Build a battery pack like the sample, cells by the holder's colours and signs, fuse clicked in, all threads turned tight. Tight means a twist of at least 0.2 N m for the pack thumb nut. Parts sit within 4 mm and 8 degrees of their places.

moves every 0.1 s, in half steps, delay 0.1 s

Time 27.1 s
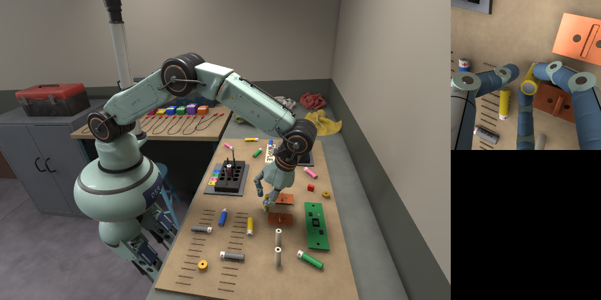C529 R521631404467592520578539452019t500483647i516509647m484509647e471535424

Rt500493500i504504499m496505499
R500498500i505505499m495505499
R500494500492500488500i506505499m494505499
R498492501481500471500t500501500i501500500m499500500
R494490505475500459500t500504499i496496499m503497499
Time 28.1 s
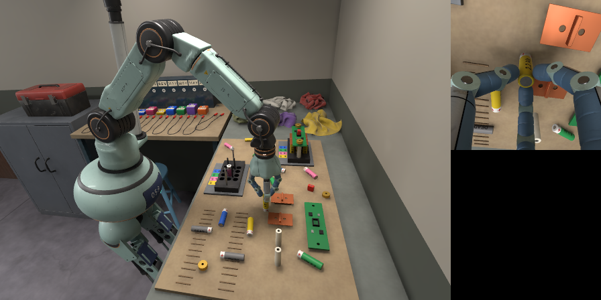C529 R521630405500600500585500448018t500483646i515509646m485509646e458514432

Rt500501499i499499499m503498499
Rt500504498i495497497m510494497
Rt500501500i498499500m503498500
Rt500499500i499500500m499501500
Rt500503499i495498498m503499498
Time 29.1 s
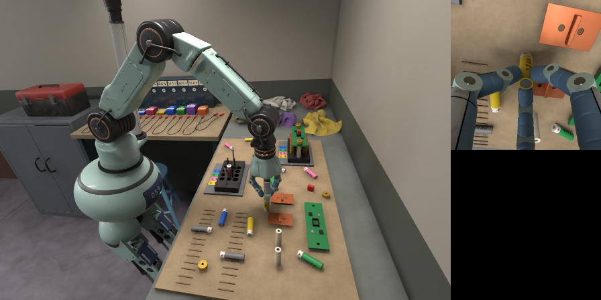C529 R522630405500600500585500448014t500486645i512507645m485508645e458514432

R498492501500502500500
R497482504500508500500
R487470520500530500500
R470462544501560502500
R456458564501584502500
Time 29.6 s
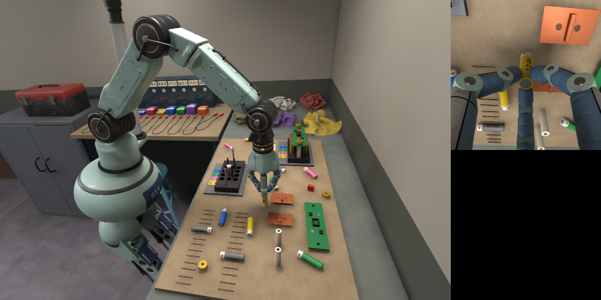C529 R520625407500600500575500434014t500486645i512507645m485508645e456511433

R450458574502596499500t500506497i493496496m508496496
R449460577502600499500i491496496m509495496
R447462578503600501500t500507497i490495496m511495495
R447466578501598502500i490495495
R448472575501596502500
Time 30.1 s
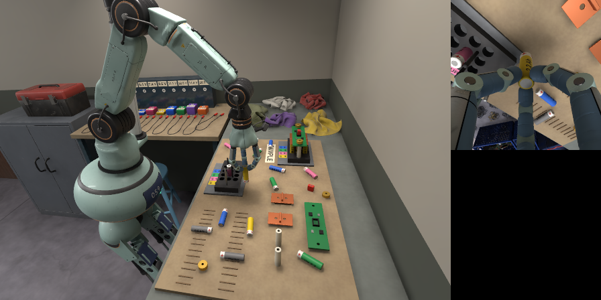C529 R506614428501600500495500400013t500487645i512507646m485508645e441498444

R460488560503576501500
R476508537503548501500
R488520517501524502500
R496518506t500506497i492496496m508495496
R500510500t500504498i494497497m506496497
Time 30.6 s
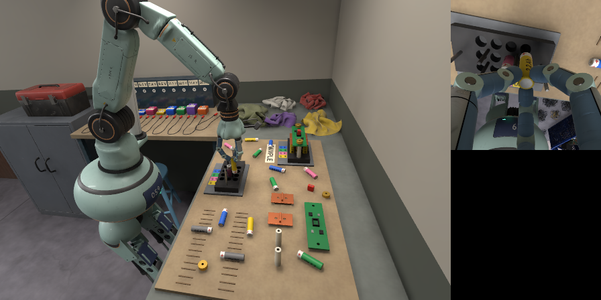C529 R498614439500600499448500415013t500487645i512507645m485509645e434493449

hold
Rm507497497
hold
hold
R500510500
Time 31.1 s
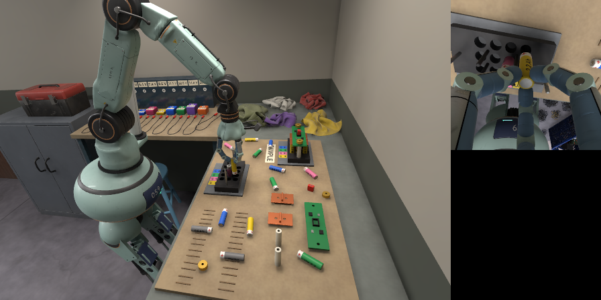C529 R498615439500600500448500414013t500486646i512507646m485509645e434493449

R500524500
R502530499
R502528499
R500524500
R498516501
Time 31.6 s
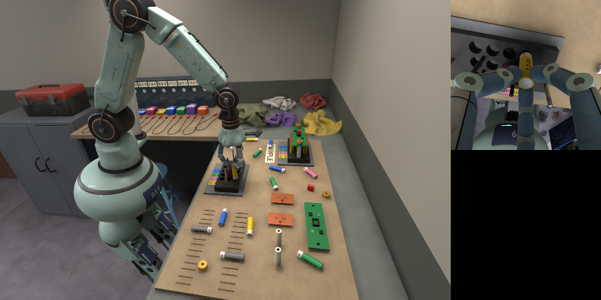C529 R498621439500600500448500414013t500486646i512507646m485509645e438495448

R498512501
R500514500
R500510500
R500504500
hold
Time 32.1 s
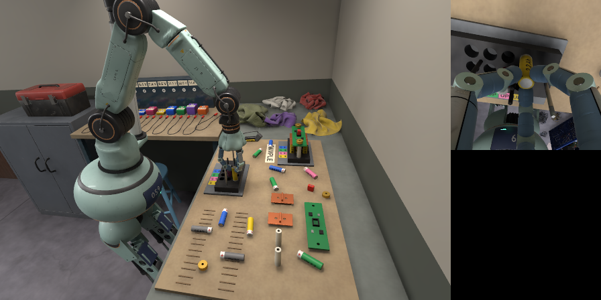C529 R498625439500600500448500414013t500486646i512507646m485509645e441497448

hold
R500508500
R500518500
R500516500t500506497i493497496m508496496
R500510500t500504498i494498497m506497497
Rt500501499i498499499m502499499
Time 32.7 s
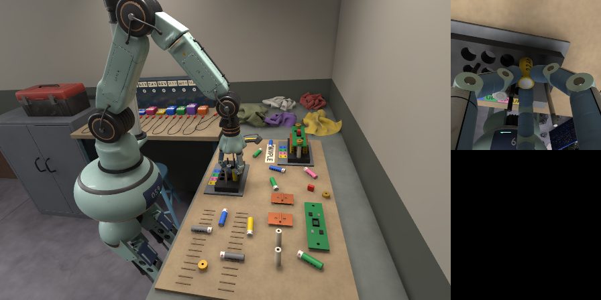C529 R498627439500600500448500414013t500486645i512507645m485509645e442498448

Rt500499500i501500500m499501500
Rt500497500i503502500m497502500
Rt500496500i504502500m496502500
Ri503502500
Rt500496501i503502501m499500501
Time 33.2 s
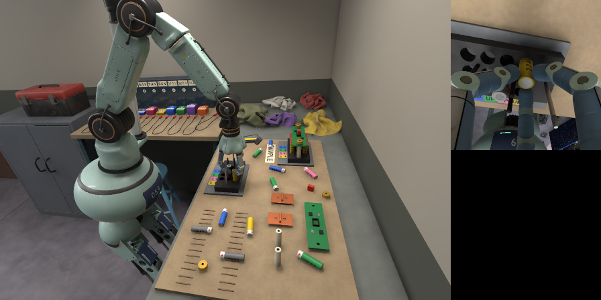C529 R498628439500600500448500414021t500483645i515508645m482510645e443498448

Rt500497501i503502501
R502498499t500497501m500500501
R502488499
R502474499t500494500i505503500m495503500
R510458502501506502500t500494500i505503500
R529450504501512502500
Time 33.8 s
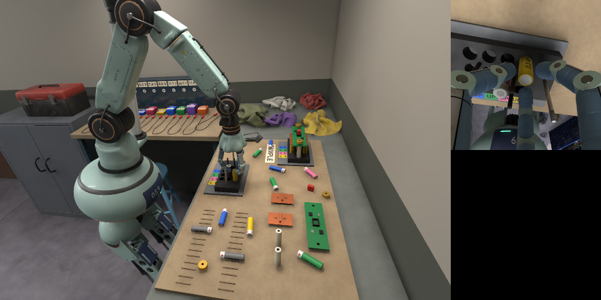C529 R499624439500600500448500415031t500476646i520511646m479512646e440496448

R569462508500520500500
R604484511500530500500
R623504513500534500500
R625516514502534499500
R623524515501536497500
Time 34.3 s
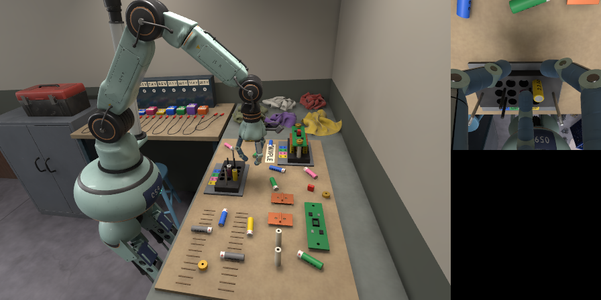C529 R519618441499600500431499428037t500473646i523513646m476513646e450503449

R623528513499536498500
R623532513499536498500
R623536513501534497500
R615538512501532497500
R601538510501530497500
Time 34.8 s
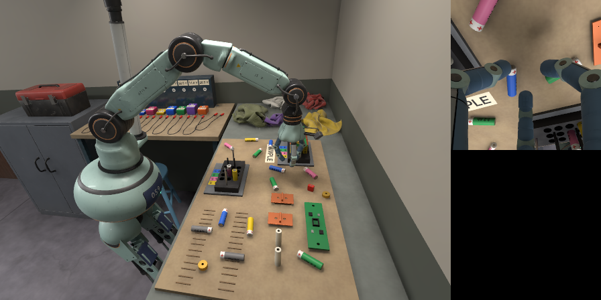C529 R552625445499600500411499455037t500473646i523513646m476513646e473528450

R568538506499522498500
R539536503499512498500
R517526503
R505516502
R502508499
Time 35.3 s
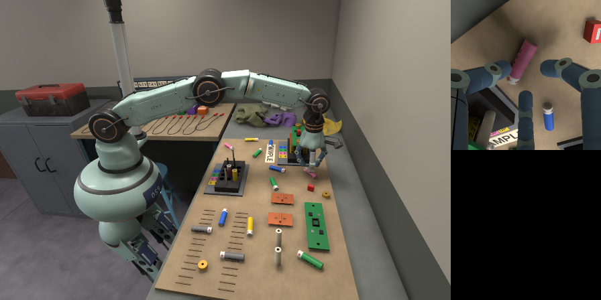C529 R569634447499600500404499470037t500473646i523513646m476513646e484553451

hold
R500500500
hold
hold
hold
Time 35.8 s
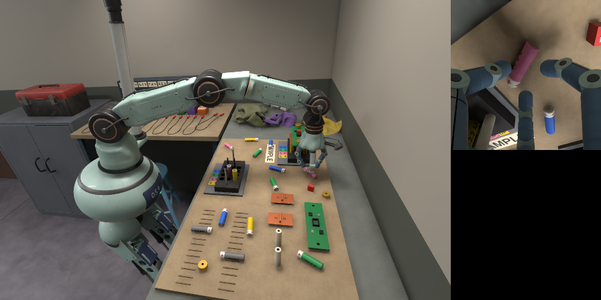C529 R569635447500600500405500470037t500473646i523513646m476513646e484554451

R497522499500494500500
R497542499500488500500
R498536501500490500500
R500518500t500505500i496498500m504498500
R500506500
